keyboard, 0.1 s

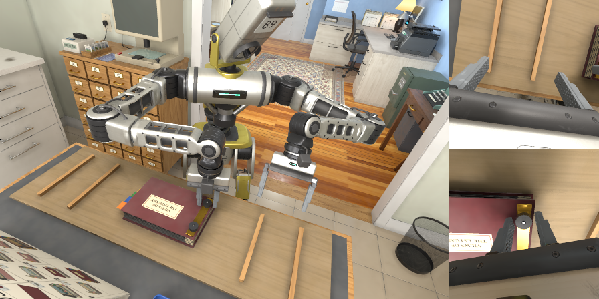R 0 560 499, 0 100 0, 100 0 -10, 35. L 202 498 468, -16 90 -41, -93 0 36, 110. Base. Camera 626, 5 59 80, 100 -9 0

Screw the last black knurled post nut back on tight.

-
